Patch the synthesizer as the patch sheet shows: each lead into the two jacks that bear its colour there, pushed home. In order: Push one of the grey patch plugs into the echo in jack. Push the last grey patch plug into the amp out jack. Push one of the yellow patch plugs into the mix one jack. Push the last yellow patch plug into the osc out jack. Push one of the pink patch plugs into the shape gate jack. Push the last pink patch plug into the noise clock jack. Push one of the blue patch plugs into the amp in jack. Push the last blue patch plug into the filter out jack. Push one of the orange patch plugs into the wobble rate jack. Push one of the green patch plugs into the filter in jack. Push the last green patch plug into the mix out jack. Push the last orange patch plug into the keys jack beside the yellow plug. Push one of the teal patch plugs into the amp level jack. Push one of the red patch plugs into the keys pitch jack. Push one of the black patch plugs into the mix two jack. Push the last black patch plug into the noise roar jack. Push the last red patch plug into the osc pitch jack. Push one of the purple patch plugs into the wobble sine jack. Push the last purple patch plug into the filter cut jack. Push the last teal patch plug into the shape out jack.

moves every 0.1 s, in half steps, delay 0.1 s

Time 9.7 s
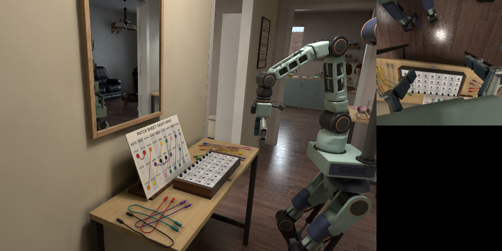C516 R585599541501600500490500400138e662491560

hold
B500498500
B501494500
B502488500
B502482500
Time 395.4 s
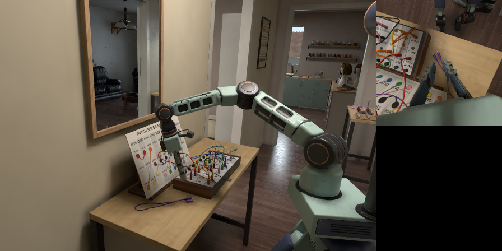C516 R495631505535593504514499401024e555548518

R473560487506482479500
R483548494503488486500
R491532496502494494500
R496514500503498499500
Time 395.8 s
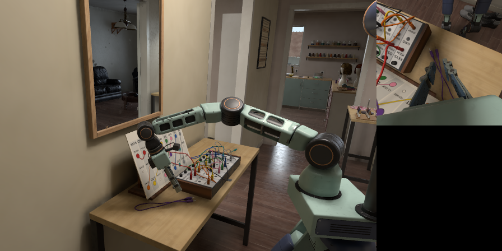C516 R491641503546588510524499403024e544559508

hold
hold
R500500500
R502502501500500500489
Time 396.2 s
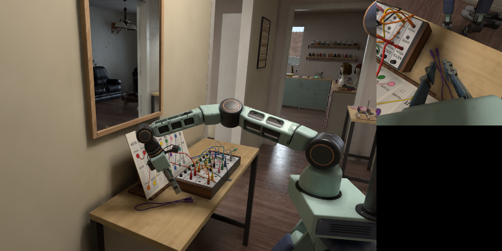C516 R491642503546588511524500403024e543560508

R516508504501500496500
R533516508501500492500
R551526513503500486500
R564532518505500481500
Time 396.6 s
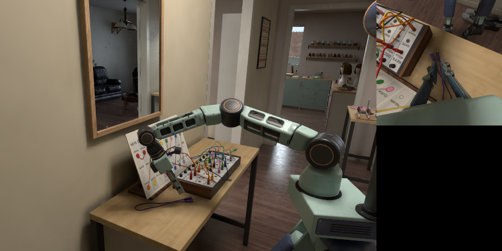C516 R497645505551585512524500403013e545560510

R569536520505500481500e505502510
R562534517505500482500
R541534511502500488500
R523536507501500492500
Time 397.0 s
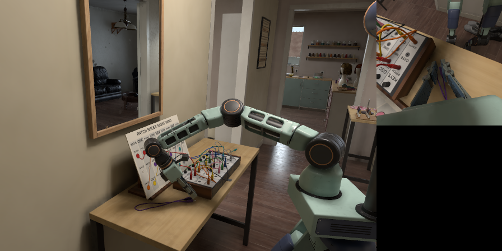C516 R510653508561578515524500403013e546562512

R507528503
R503520499500500500487
hold
R500500500
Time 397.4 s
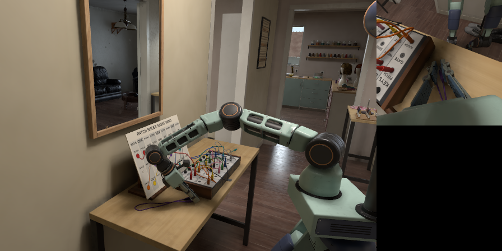C516 R511657508562577515524500403004e545564512

hold
hold
hold
hold
hold
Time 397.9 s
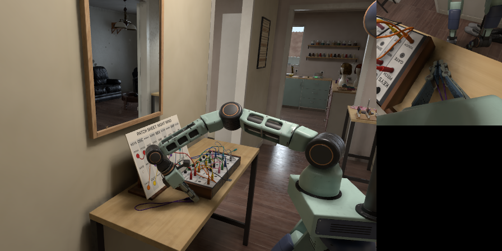C516 R511657509562577515524500403002e545564512

R501496498500502500500
R500494494500504500500
R504496484500508500500
R504500478500512500500
R505502482500510500500
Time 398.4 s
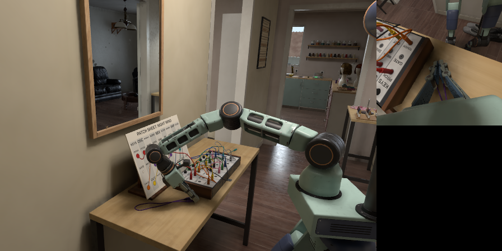C516 R512656506562577513520500402002e546563512

R502504488500508500518
R502504494
hold
hold
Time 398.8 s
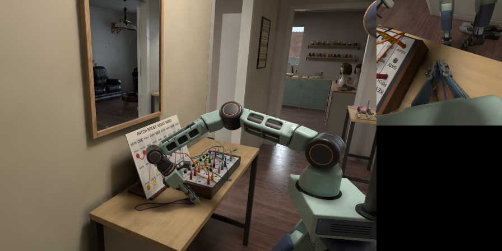C516 R512657504563577510515500401016e546564512

hold
hold
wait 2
R486494497500500496500
R472488494499500491500
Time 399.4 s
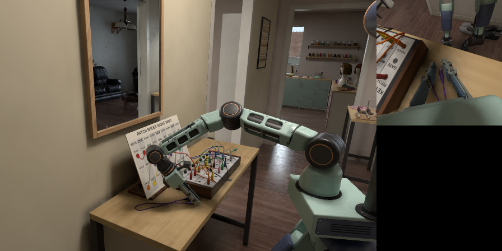C516 R512656504563577510515500401024e545565511

R462484494501500487500e458530441
R461488496502498488500e453534428
R472502494503498493500e466530444
R491518496e483520472
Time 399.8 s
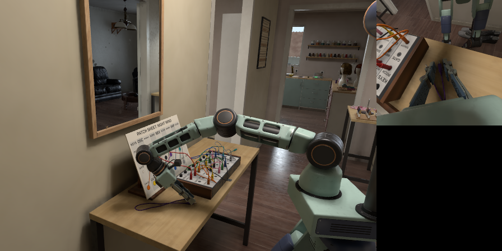C516 R504654503570571510515499401024e536572499

R499520502
R499518502
R500510500500500500500
hold
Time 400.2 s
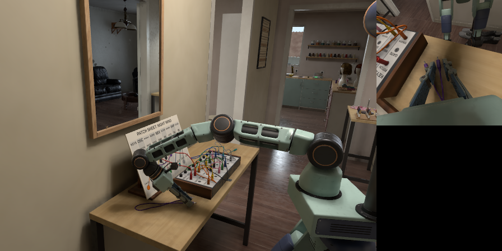C516 R503657503570570510515500401024e535574497

hold
R500506500500500500490
R500504500500500500490
R500504500499500502490
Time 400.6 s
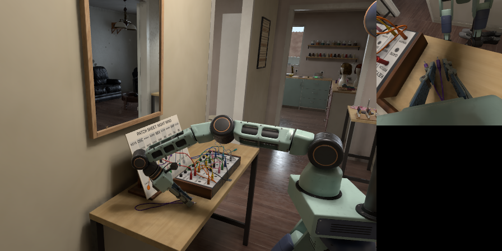C516 R503657503571570510515499401019e535574497

R500502500499500502486
hold
R500502500
hold
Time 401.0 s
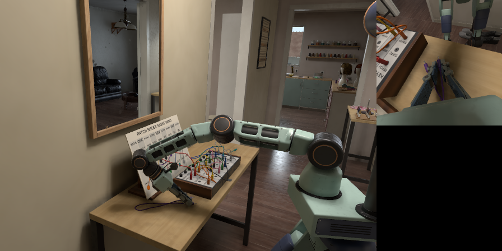C516 R503657503570570510515499401011e535574497

hold
R500486500
R502468501500502504500
R505444504499504513500
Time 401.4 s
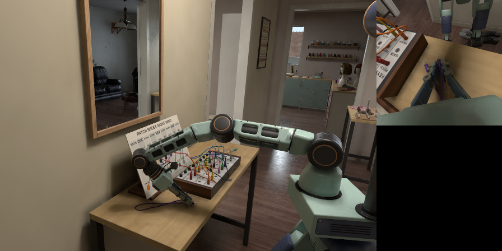C516 R503654503569571510515500401011e536570498

R508430507497508518500
R514424509496512526500e563394560
R519426512496514533500e582388566
R525430514495514535500
